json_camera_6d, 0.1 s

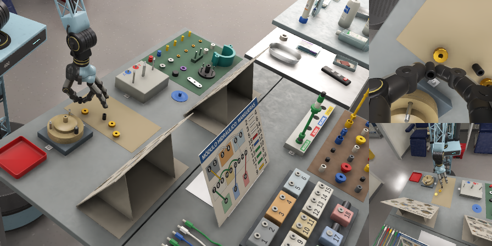R -423 -101 1731, -18 72 67, 98 7 19, 9, tips 0 -18 175, 30 102 173, 0 15 178, -30 101 174. Base. Camera 1239, 18 -72 -67
{"arm": {"position": [-0.423, -0.101, 1.731], "rotation": [-0.094, -0.686, 0.722, 0.979, 0.067, 0.191], "gripper": 0.009, "thumb": [0.000, -0.018, 0.175], "index": [0.030, 0.102, 0.173], "middle": [0.000, 0.015, 0.178], "ring": [-0.030, 0.101, 0.174]}, "base": [0.000, 0.000, 0.000]}

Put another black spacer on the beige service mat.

{"arm": {"position": [-0.419, -0.102, 1.780], "rotation": [-0.162, -0.688, 0.707, 0.970, 0.020, 0.241], "gripper": 0.000, "thumb": [0.000, -0.002, 0.168], "index": [0.030, 0.099, 0.175], "middle": [0.000, -0.010, 0.166], "ring": [-0.030, 0.097, 0.175]}, "base": [0.000, 0.000, 0.000]}
